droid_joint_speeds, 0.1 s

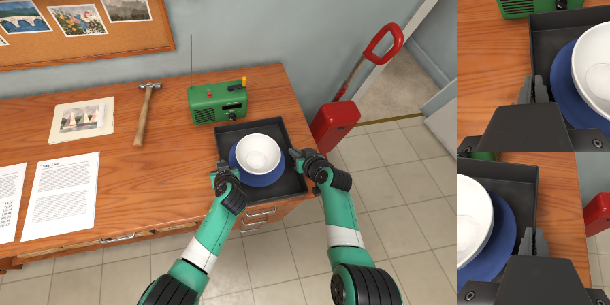R joints 7 40 42 20 -39 -29, 611 -224 898, 70 13 -70, 19 -98 1, 4. L joints -27 40 42 -35 -49 54, 564 27 898, 69 13 -71, 19 -98 0, 4. Torso joints 356. Base. Head 0 63. Camera 263 0 1572, 45 0 -89, 0 -100 0

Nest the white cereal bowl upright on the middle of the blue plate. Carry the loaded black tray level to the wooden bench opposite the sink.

[0.00, 0.06, -0.22, 0.07, 0.15, -0.08, 1.00, 0.00, 0.06, -0.23, -0.10, 0.14, 0.14, 1.00, 0.000, 0.000, 0.000, 0.00, 0.00, 0.00]
